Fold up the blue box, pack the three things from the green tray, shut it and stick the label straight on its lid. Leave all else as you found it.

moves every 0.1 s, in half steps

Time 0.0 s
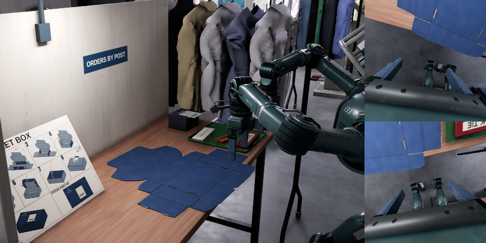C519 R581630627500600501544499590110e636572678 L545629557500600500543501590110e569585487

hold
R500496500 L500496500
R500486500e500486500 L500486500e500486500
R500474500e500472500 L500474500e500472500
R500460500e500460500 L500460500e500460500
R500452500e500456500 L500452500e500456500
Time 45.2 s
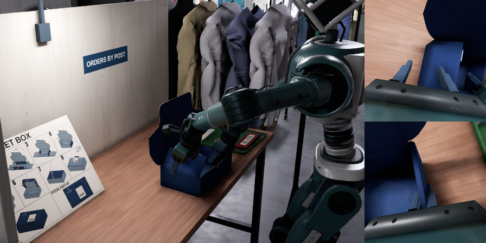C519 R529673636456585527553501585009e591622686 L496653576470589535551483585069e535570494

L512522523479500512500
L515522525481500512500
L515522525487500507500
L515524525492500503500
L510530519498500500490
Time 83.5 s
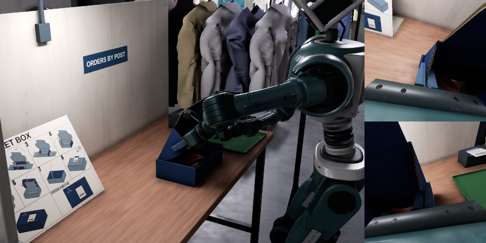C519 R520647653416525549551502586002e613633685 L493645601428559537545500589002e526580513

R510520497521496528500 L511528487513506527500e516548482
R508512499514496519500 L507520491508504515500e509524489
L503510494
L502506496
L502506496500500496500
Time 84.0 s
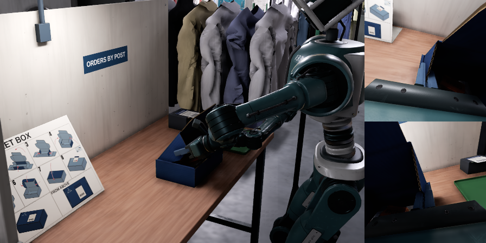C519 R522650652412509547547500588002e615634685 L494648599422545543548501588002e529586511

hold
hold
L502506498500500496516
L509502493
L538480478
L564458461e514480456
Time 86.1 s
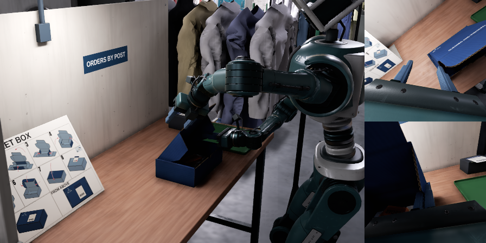C519 R522650652413509548548500588002e615634685 L493615590453577543588540525062e537550496

R500500500 L495464535470528501500
L513480547470530501500
L526492558472530501500
L532500563472528501500
L535502565472528501500e481470592
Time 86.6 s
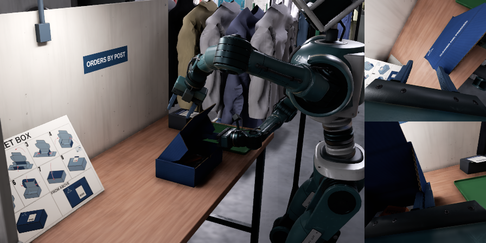C519 R522650652413509548548500588002e615634685 L497610602463587533590542490062e531540514

L535502567472528501500e485472596
L535502567472528501500e489480596
L533502565472530501500e493488595
L530502561474528501500e499492589
L520500540484518500500
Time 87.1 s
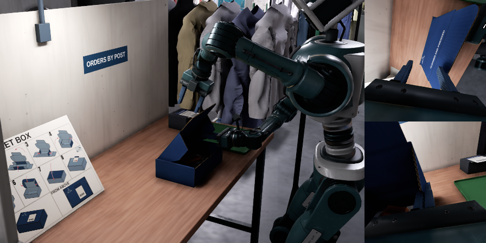C519 R522650652413509548548500588002e615634685 L505610620469593518583536458062e529535538

L510500515
L500500500500500500500
L500500498
hold
hold
L523526486500498500500
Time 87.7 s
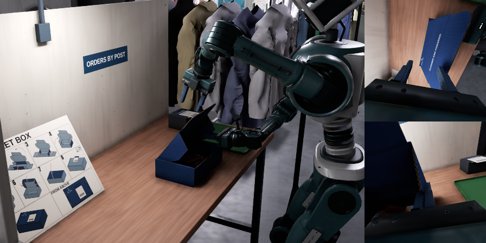C519 R522650652413509548548500588002e615634685 L506610622470594517582534454062e529535541

L542556474
L538580476500498500500
L519590488500498498493e485534516
L494588503497500494500e485542528
L477574512495500490483
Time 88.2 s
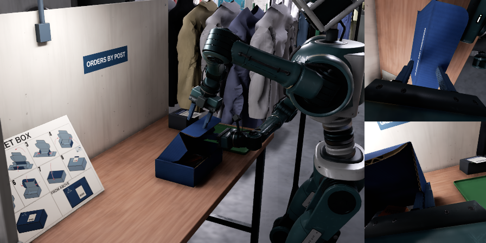C519 R522650653413509548548499588002e615634685 L513628618471594516583533455055e526541543

L471550515493500489500
L473534515493500489478
L477526512495500488500
R499496494498498502514 L481524510495498488500
L488524503
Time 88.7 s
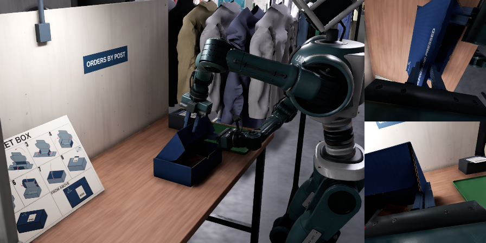C519 R522651653413509549549499587004e615634685 L507634621480597511586523454026e524548548

R507496491498498502500 L494518501498500496497
R542498478
R576494460e533510493 L498510498502500502500
R594490456e540510494 L507522493507498513500
R590488473e542506502 L517534486515498527500
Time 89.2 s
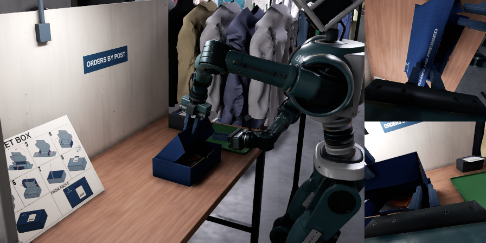C519 R535648646413509548548500588016e621636684 L507636621478597512585525454025e524549548

R575484523e550490535 L522542484517498532500e499500492
R555480565e551468563 L521542484518500534500e490532485
R530486557e533470553 L519542486518500534500e486552485
R508496523 L517542488519498534500
L515544490521498534500
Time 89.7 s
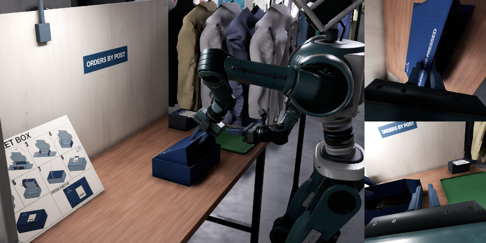C519 R547645654413509548548500588016e630632693 L512646618449582526572557460025e522556546

R498500500 L513542493519500532500e491592491
L508528495512500519500e495570486
L504512498
R500500500
L500502500500500500500
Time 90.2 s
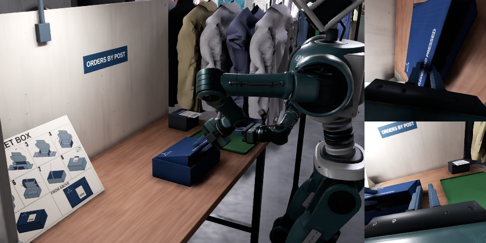C519 R547645654413509548548500588016e630632693 L514652617438571533562571466025e521569544

hold
hold
R491496515511496493508 L508508495493502487506
R483490530523492488500 L513514493485502473520
R479488536531488485500 L517516490481502466500
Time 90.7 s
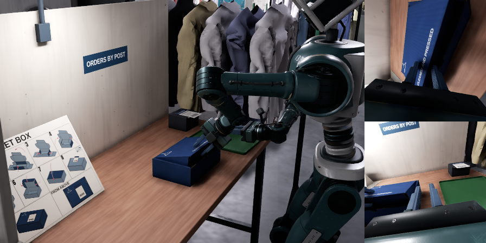C519 R545644656412509546546491588024e630629696 L516653616445577531568563462038e521567544

R479488536531488485500 L515514490481502466521
R479488536530488483500 L517512490481502466500
R478488536531488485500 L517510490483500468513
R479490534531488485500 L515514492485500471500
R479490534531490485500e495460535 L510520495487500475500e501496514
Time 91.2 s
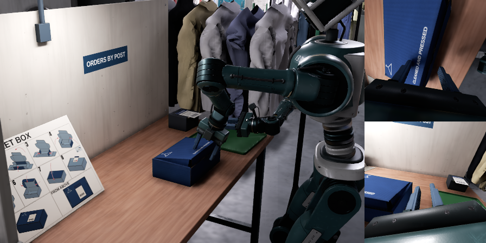C519 R540641666408509539533461586024e630620706 L520656614469594517581535454067e522561544

R479486534531490485500e495458535 L508524497490500481500
R481488534529490485500 L504522498493500487500
R488494521517494490500 L504520500493500491500
L502518500495500492500
R500500500 L502512500497500494500
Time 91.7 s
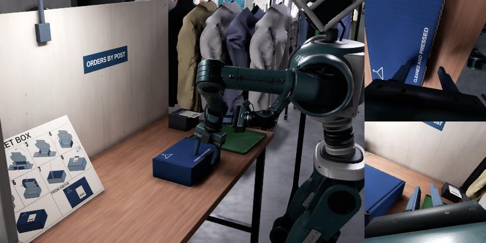C519 R536639672407511535523442578024e629613712 L521661613481598511585522452067e522563547

R500500500500500500500
hold
hold
hold
R495510535511494493500 L498470498
R489518571525490487500 L492436499498500498460
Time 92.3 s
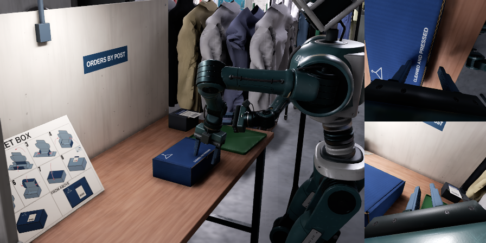C519 R536640674407511534521440577024e630611713 L521659613482598511585521452067e522562547

R487522592531490485500 L470422503498500496460
R487522590531490485500 L450436505495500490460
R487522588531488485500 L428450503493500489460
R489522588531488485500 L422456506493500487465e501496506
R491524587529488485500 L420458506493500487500e501500512
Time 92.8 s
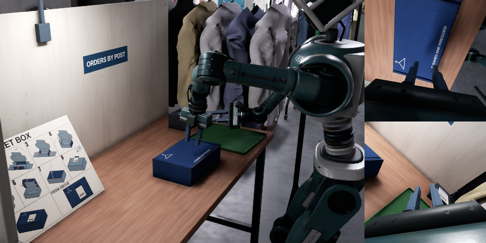C519 R532645698405515529505419558024e637598720 L507643614490599506587512451029e522556543

R488524586529488485500 L420458506493502489500e500506522
R488524586530490483500 L422460504493502489500e501510528
R488522586530490483500 L426462505493500489500e504510536
R489524588531490485500 L454474503495500492500
R487522588529488485500 L482490502
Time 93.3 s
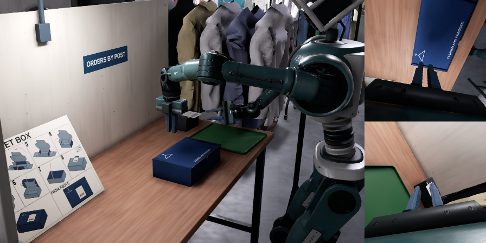C519 R529651721405521524488407534024e638593722 L489634615500600500587500451012e523558550

R488522584529488485500
R490520579529490485500
R493514551519494490500e486498501
hold
R500500500
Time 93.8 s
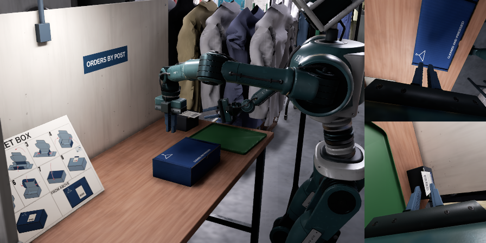C519 R527655736406526522477404515024e636592722 L489634615500600500587500451012e523558551

hold
hold
hold
R480508506
R461516512
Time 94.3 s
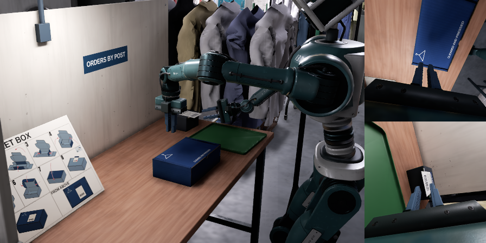C519 R525656737406526522477404515024e635593722 L489633615500600500587500451012e523558551

R453518511
R461512508500498500488
R478504504
R492498503500500500478
R500492502
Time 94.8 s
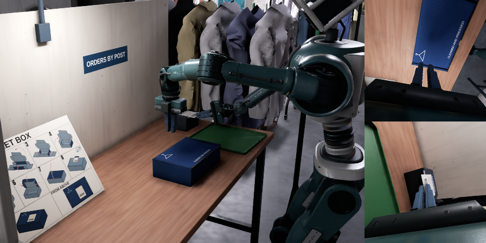C519 R518658738406526522477404515003e628597720 L489633615500600500587500451012e523558551

R500488500
R502502500
hold
hold
R510490495
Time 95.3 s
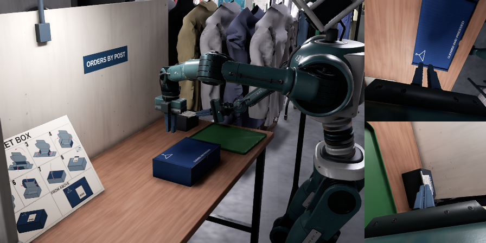C519 R518656738406526522477404515000e629596720 L489634615500600500587500451012e523558551

R519474488
R534448477
R539428468
R527438449
R511460429
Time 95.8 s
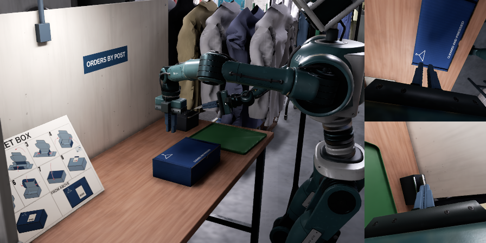C519 R525643729406526521477404515000e639587723 L489633615500600500587500451012e523558551

R495480410e492492503
R486490401
R482498395500498500500
R484500395
R483500393500498500500
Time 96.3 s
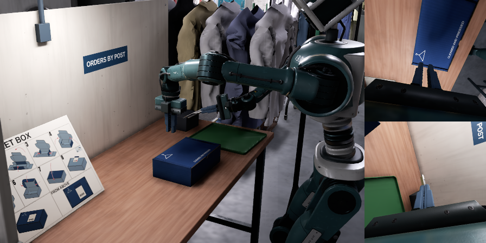C519 R522641703406526520477404515000e633590723 L489633615500600500587500451012e523558551

R483498393500498500500
R483498393500496500500e446534483
R483498393e442534480
R483498393e437540472
R485500393500498500500e438544466
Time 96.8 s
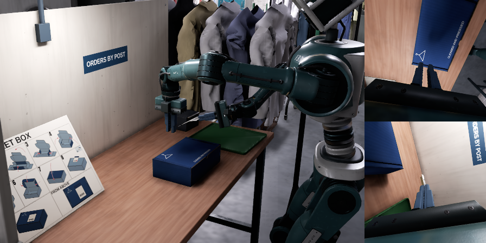C519 R518641675405526518477404514000e619599718 L489633615500600500587500451012e523558551

R485500393e438546460
R485500393500498500500e437546452
R485500393500498500500e436544446
R485500393e436542440
R485500393500498500500e439542434
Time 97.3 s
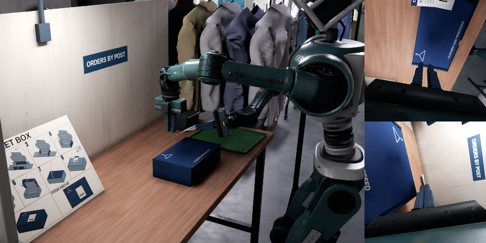C519 R514640647405526517476404514000e602611704 L489634615500600500587500451012e523558551

R485500391500496500500e443538427
R485498393e446534423
R488498401e450528425
R492500437
R498500476
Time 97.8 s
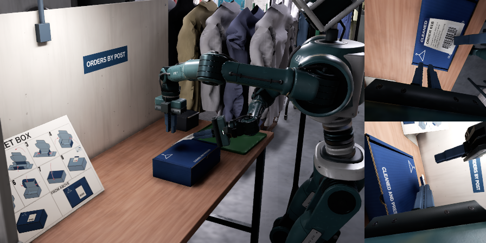C519 R511640624405526516476404513000e590619686 L489634614500600500587500451012e523558551

hold
L500500500
hold
hold
R503522494500498500500 L505524510
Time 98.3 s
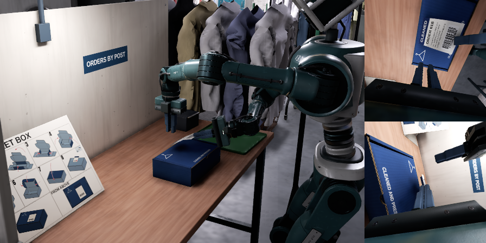C519 R511641624405526515476404513000e590619686 L489634615500600500587500451012e523558551

R509544487500496500500 L510548521
R515552486 L519562534
R513544491 L525560546
R513538491 L534562559e514536557
R511534491 L537564565e520540562
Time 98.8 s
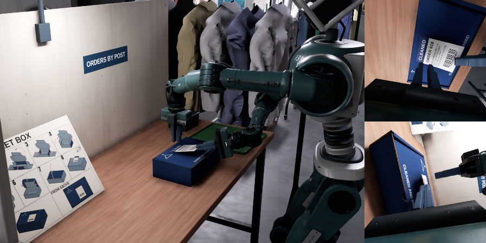C519 R514652621404526514476404513000e592624683 L495649626500600500587500451012e524567560

R508522495 L527562546500498500500e517542551
L512558519e511540529
L500534502e505522508
L500514500e502506500
hold
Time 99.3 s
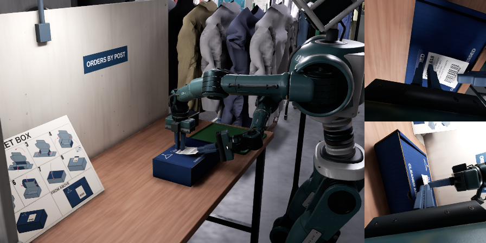C519 R515654621404526514476404513000e593625682 L498658630500600500587500451012e527574568

hold
R500496500500498500512
R506492497
R534494482
R567496471e517516490
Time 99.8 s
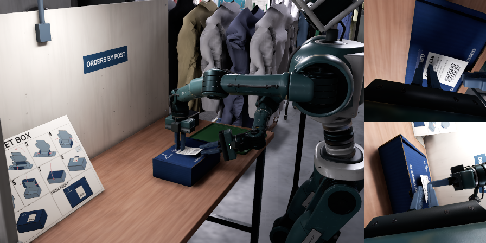C519 R519653619404526513476404513012e594625683 L498658630500600500587500451012e527574568

R574490499e525508514
R566480536498502500500e534494543 L500502500
R561476564e543482566 L500492500
R557474573e547472572 L504480498
R558472575e554466573 L530480481
